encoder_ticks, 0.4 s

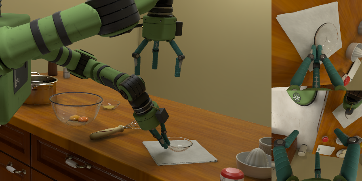R joints 112 6 -88 75 -70 100 -109, 464 33 1208, 0 0 -100, 0 100 0, 102. L joints 53 52 -72 113 33 -82 -7, 526 261 933, 51 20 -84, 77 33 54, 5. Torso joints 807. Camera 362 -1074 1433, 4 97 -24, 100 -3 5
3322,2116,1051,2901,1253,3184,810,102,2654,2644,1231,3335,2421,1112,1972,5,807

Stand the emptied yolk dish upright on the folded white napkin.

3322,2116,1051,2901,1253,3184,811,102,2656,2644,1230,3335,2425,1106,1969,30,807
